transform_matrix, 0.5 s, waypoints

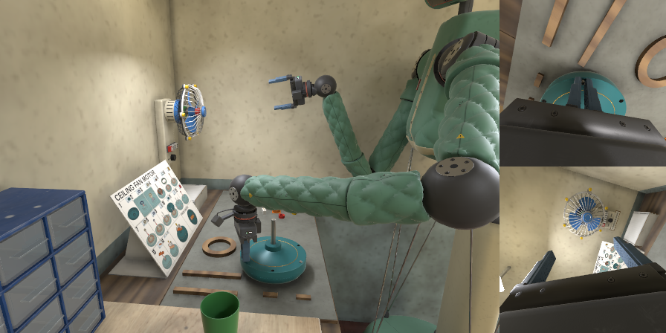R 701 1 1346, 98 11 -17, -10 -42 -90, 110. L 659 519 902, 0 0 -100, 50 -87 0, 8. Base. Camera 401 1270 1403, 30 -92 -27, -95 -31 0
right matrix: 0.172 -0.103 0.980 0.701 -0.899 -0.423 0.113 0.001 0.402 -0.900 -0.165 1.346; gripper: 0.110
left matrix: 0.867 0.498 -0.002 0.659 0.498 -0.867 -0.005 0.519 -0.004 0.003 -1.000 0.902; gripper: 0.008
base: 0.000 0.000 0.000

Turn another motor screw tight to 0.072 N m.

right matrix: 0.172 -0.103 0.980 0.701 -0.899 -0.422 0.114 0.001 0.402 -0.900 -0.165 1.346
left matrix: 0.964 -0.266 -0.005 0.659 -0.266 -0.964 0.001 0.519 -0.005 0.000 -1.000 0.903; gripper: 0.000
